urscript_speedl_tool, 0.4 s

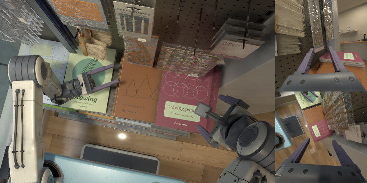R 180 637 47, -5 96 29, 58 -20 79, 80. L -90 972 224, 93 -25 29, 30 2 -95, 51. Camera 1212, 0 99 16, 100 0 0

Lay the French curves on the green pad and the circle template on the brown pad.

speedl(in_tool([0.000, 0.000, 0.000, 0.00, 0.00, 0.00]), a=5) # right
rq_move(0) # right
speedl(in_tool([-0.004, -0.012, 0.012, 0.02, 0.02, -0.02]), a=5) # left
rq_move(92) # left
